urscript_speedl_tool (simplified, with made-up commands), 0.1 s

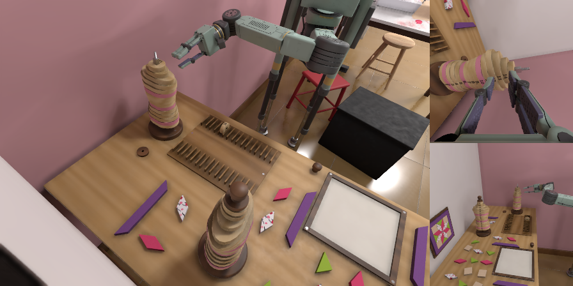R -89 424 732, -71 26 -66, -33 -94 -2, 28. Base. Camera 695, 4 76 65, 100 -6 0

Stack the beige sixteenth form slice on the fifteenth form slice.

speedl(in_tool([0.043, -0.128, -0.031, 0.64, -0.68, 0.61]), a=5)
rq_move(195)
set_base([0.000, 0.000, 0.00])
